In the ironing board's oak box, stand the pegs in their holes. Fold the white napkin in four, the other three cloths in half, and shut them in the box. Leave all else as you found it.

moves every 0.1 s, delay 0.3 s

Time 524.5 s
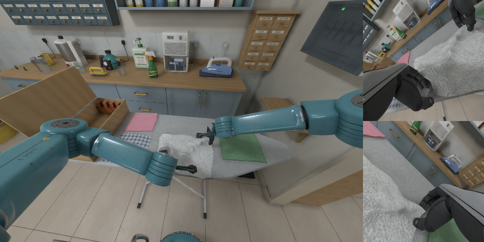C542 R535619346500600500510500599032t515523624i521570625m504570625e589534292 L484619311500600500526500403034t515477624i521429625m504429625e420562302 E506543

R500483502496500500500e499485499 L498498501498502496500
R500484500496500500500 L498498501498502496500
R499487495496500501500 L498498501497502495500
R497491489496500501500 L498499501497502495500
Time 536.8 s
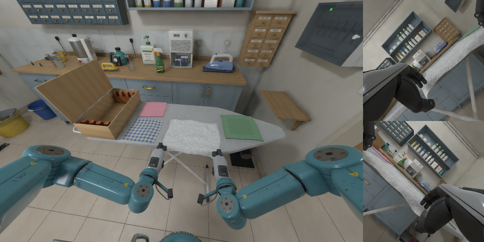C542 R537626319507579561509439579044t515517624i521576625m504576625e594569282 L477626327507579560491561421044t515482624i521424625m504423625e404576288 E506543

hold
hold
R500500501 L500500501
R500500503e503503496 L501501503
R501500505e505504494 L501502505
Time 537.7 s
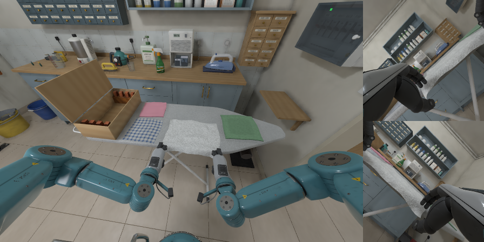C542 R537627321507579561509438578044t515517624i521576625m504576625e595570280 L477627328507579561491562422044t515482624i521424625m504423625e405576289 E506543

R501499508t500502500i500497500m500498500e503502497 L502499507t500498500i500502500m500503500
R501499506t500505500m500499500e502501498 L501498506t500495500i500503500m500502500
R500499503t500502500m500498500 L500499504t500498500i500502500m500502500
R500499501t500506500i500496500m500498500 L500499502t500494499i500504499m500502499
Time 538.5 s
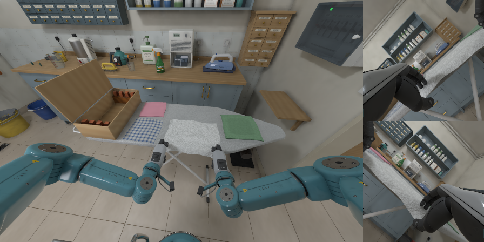C542 R537626326507579561509438578035t515522624i521572625m504574625e597571278 L478626333507579561491562422035t515477624i521428625m504427625e406575290 E506543

Rt500501500i500499500m500499500 Lt500499500i500501500m500501500
Rt500507499i500495499m500497499 Lt500493499i500504499m500503499
Rt499499500i500499500m500498500 Lt500501501i500500501m500501501
Ri500499500m500499500 Lm500500501
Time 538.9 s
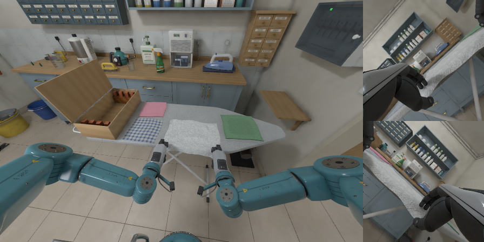C542 R537626326507579561509438578029t516526624i521568625m504571625e598571278 L478626333507579561491562422029t516474623i521431625m504429625e406575290 E506543

R500499500t500505499i500497499m500498500 Lt500495499i500504500m500502500
Rt500498500i500501500m500501500 L500500501t500499500i500501500m500501500
Rt501505499i500497499m500498499 Lt500493499i500505499m500503499
Rt500497501i500502501m500499500 Lt500503501i500499500m500501500
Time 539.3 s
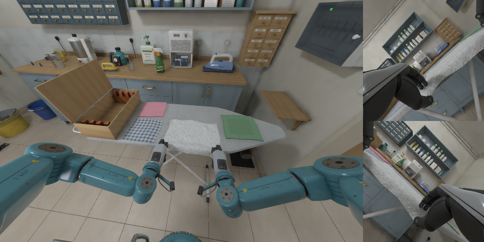C542 R537626326507579561509438578026t515527623i521566625m504570625e598571278 L478626333507579561491562422028t515473624i521432625m504430625e406575290 E506543

Rt500502500i500499500
Rt501509498i500495499m500497500
Rt500500501i500500501m500499501 Lt500499500i500502500m500502500
R500500501t500497501i500502501m500501501 L500499500i500501500m500501500
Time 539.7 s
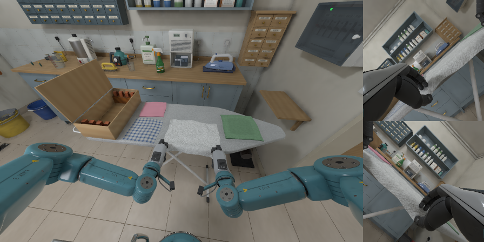C542 R537626326507579561509438578025t515528624i521566625m504568625e598571278 L478626333507579561491562422024t515472624i521433625m504432625e406575290 E506543

Rt500501500i500499500m500499500 Lt500491498i500505499m500502499
Rt500499501i500499500m500498500 Lt499500500i500499500m500500501
Rt500504499i500497499m500498499 Lt500494499i500504500m500502500
Rt500510497i500493498m500496498 Lt500503501i500500501m500501501
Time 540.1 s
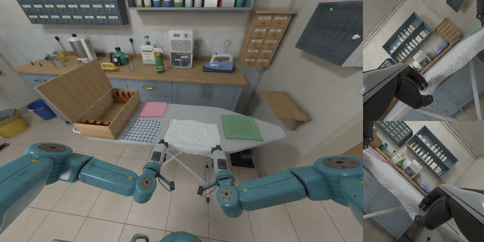C542 R538626326507579561509438578022t515529624i521566625m504568625e598571278 L478625333507579561491562422023t515471624i521434625m504433625e406575290 E506543

Rt500502500i500498500m500496500 Lt500499500i500501500m500501500
Ri500501500m500500501 Lt501493498i500505498m500504499
Rt500503500i500499500m500499500 Lt500501500i500501500m500502500
Rt500496501i500502501m500501500 L500499500t500496499i500504499m500502499
Rt500504499i500498500m500498500 Lt501491497i499507498m500503498
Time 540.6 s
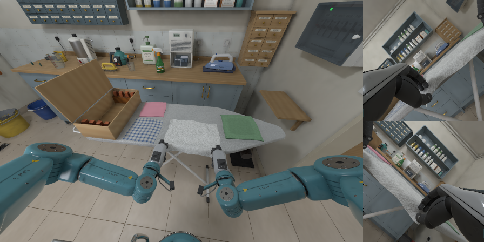C542 R537626326507579561509438578011t516535623i521560624m504563625e598571278 L478625333507579561491562422018t515468624i521437625m504435625e406575290 E506543

Rt500497501i500501501m500499501 Lt500502501i500500501m500502500
Rt500502500i500499500m500499500 Lt500501501i500499501
Rt501509498i499494499m500497499 Lt500496499i500502499m500502500
Rt500499500i500499500m500499500 Lt499501501i500501500m500503500
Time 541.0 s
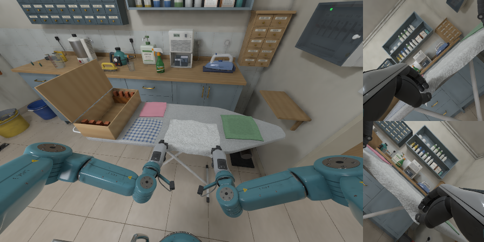C542 R537626326507579561509438578012t515535623i521561625m504563625e598571278 L478625333507579561491562422005t516461622i521443623m504439624e406574290 E506543

Rt500504499i500497499m500497500 Lt500501500m500501500
Rt499496502i500501501 Lt500496499i500503500m500501500
Rt500503499i500498499m500499499 Lt500502501i500498501m500499501
Rt499497501i500501501m500499500 Lt500496499i500502499m500502499
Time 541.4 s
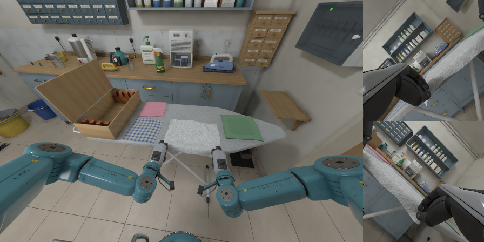C542 R537626326507579561509438578006t516538623i521558624m504560625e598571278 L478625333507579561491562422007t515463623i521442625m504441625e406574290 E506543

Rt500503499i500498499m500499500 Lt499504502i500498501m500501501
Rt501508498i500495499m500497500 Lt500499500i500502500m500501500
Rt500501501i500498501m500497501 Lt500502501i500499501
Rt500499500i500501500m500499500 Lt500498500i500501500m500501500
Rt500506498i500496498m500497499 Lt501492498i500505498m500503499
Rt500501500i500498500m500499500 Lt500501500i500501500m500500501
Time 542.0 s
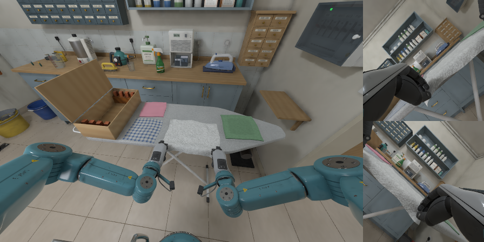C542 R537626326507579561509438578000t516542623i521555624m504557625e598571278 L478625333507579561491562422005t515462624i521443625m504442625e406574290 E506543

Rt500506498i500495499m500497499 Lt500495498i500504499m500502499
Rt501506498i499495498 Lt499503501i500499501m500501500
Rt500496502i500502501m500501501 Lt500498500i500501500
Rt500495502 Lt501492497i500505498m500503499
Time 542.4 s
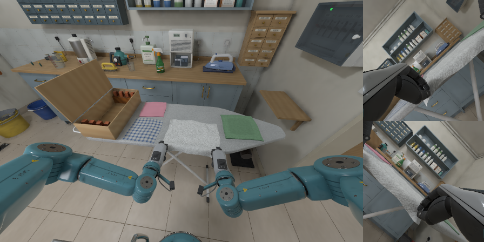C542 R537626326507579561509438578000t515542623i521554625m504555625e598571278 L478625333507579561491562422001t516460623i521445625m504443625e406574290 E506543

Lt500502501i500499501m500500501
Rt500501500i500498500m500498500 Lt500499500i500501500m500501500
Rt500501500i500498500m500499500 Lt500504502i500500501m500500501
Rt501508498i500495498m500497499 Lt500498501i500505500m500505500
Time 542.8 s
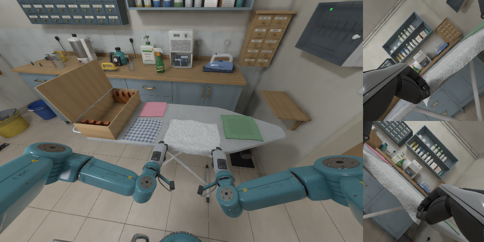C542 R537626326507579561509438578001t515539624i521556626m504556625e598571278 L478625333507579561491562422000t515457623i521446625m504446624e406574290 E506543

Rt501514495i499491496m500495498
Rt502518493i499488495m500494497 Lt500496500i500506499m500505500
Rt501509497i499493498m500498499 Lt500495500i500505499m500505500
Rt501500500i500498500m500501501 Lt500494500
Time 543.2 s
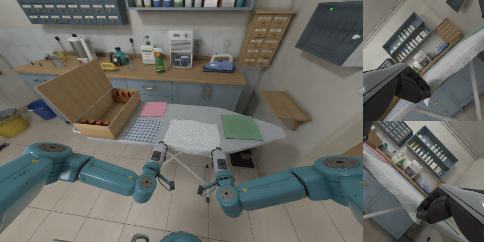C542 R537626326507579561509438578000t515543623i521553625m504552625e598571278 L478625333507579561491562422000t515459625i521448626m504449625e406574290 E506543

Rt501499500i500499500 Lt501494499m500501499
Lt501488495i499510496m501505497
Lt502479492i498515494m501508496
Ri500498499 Lt503476491i497517493m501509496
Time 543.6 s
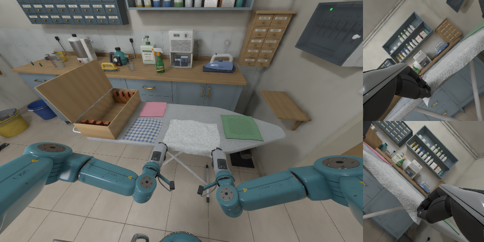C542 R537626326507579561509438578000t515543623i521553625m504552625e598571278 L478625333507579561491562422000t514459626i522449626m504452626e406574290 E506543

Rt501502500
Ri500498499 Li495512494
Lt503478491i496513494
hold
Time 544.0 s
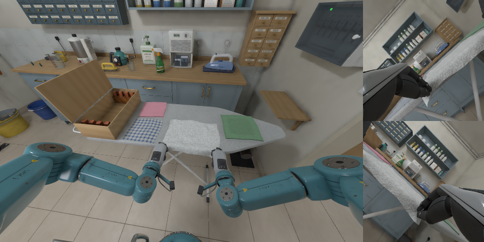C542 R537626326507579561509438578000t515542623i521553625m504552625e598571278 L478625333507579561491562422000t514455625i524453625m505452626e406574290 E506543

hold
Rt501502499
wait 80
R500499499 L500499499t502482493i496512495m500507496
R500498498501500500500 L500499498501500500500t502483494i496511495
R500497496503500499500t501500500i500499500m500501500 L500498497503500500500t502489496i496507497m500503498
R499497495504500499500t500497501i500502500m500503500e500507495 L499497495504500500500t501495498i497502499m500501499e502501500
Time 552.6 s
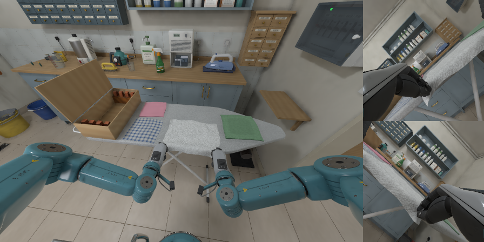C542 R537626326507579561509438578000t515542623i521553625m504552625e598571278 L478625333507579561491562422000t514454625i524452625m505452626e406574290 E506543

R499497494504500500500t500491501i500507500m500508500e501510493 L499496494505500500500t501505499i499495500m499493500e502501500
R500497494505500500500t500496501i500503500m500503500e502510492 L500496494505500499500t501501500i500498501m499498500
R499498494506500499500t500492500i500507500m500507500e500511493 L500499494505500499500t501505499i500493500m499494500
R499500495506500499500t500497500i500502500m500502500e499511492 L500500495506500499500t501503499i500496500m500497500
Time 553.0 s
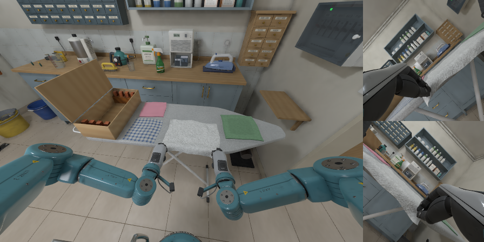C542 R537624324507576565508435576000t515541624i521554625m504554625e598573277 L478624332507576565491565424000t513457625i522452625m505451626e406575290 E506543

R500502495507500499500t500492500i500507500m500507500e498512492 L500502495507500499500t501507499i501489501m500492500
R500503494508500499500t500498500i500502500m500502500e498512492 L499503495508500499500t500502500i500497500m500498500
R499503494508500499500t500493500i500507500m500506500e497513491 L500503495508500499500t501506501i499495500m500494500
R499503494507500499500t501498500i500502500m500502500e497512491 L500503495507500500500t501503500i499499499m500498499e503511492
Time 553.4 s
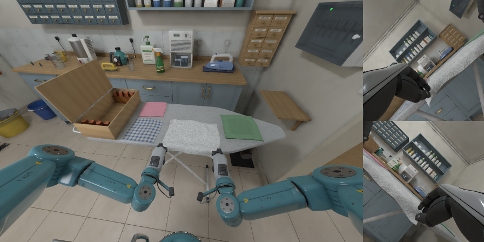C542 R537624322508570571508429570012t515533624i521560625m504560625e598578273 L478623329508570571492571430000t514461624i522446625m504445626e407578289 E506543

R500503495507500499500t500493500i500507500m500507500e497512491 L500503496507500500500t501508500i499493500m500492500e501513490
R500503497508500499500t500498500i500502500m500502500e497511492 L499503497508500499500t500502500i500498500m500499500e501512490
R500503499508500499500t500493500i500507500m500507500 L500503499508500499500t500506500i500494500m500494500
R500504500507500500500t500498500i500502500m500502500e496510493 L500503500507500499500t500502500i500498500m500498500e503510492
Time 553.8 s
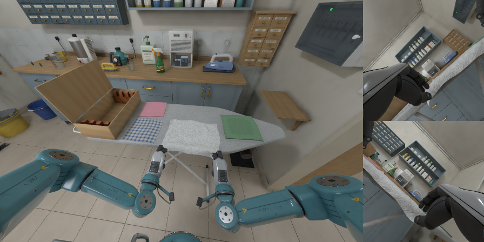C542 R537625320509563577507422563022t515528625i521565625m504565625e597582271 L478624328509563577493578437011t515466624i521441625m504440625e408581287 E506543

R500504500507500500500t500493500i500507500m500507500e497510491 L500503501507500499500t500507500i500492500m500492500
R500503500507500499500t500498500i500502500m500501500e497509492 L500503501507500499500t500502500i500498500m500498500e502509492
R500501500505500499500t500493500i500506500m500506500 L501502501505500499500t500507500i500494500m501494500
R500501501503500500500t500494500i500506500m500506500e500506494 L500502500503500500500t500510500i500490500m501490500
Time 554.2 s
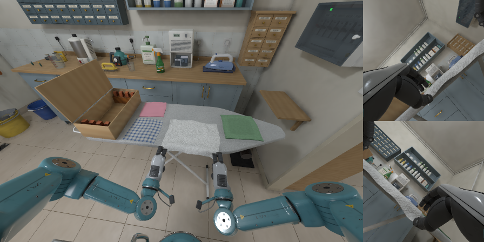C542 R537626320509553584506415552033t515523625i521571625m504571625e595587266 L478625327509553584494585447022t515471624i521435625m504435625e409586283 E506543

Ri500505500 Lt500511500i500489500m500489500
R500501500
hold
hold
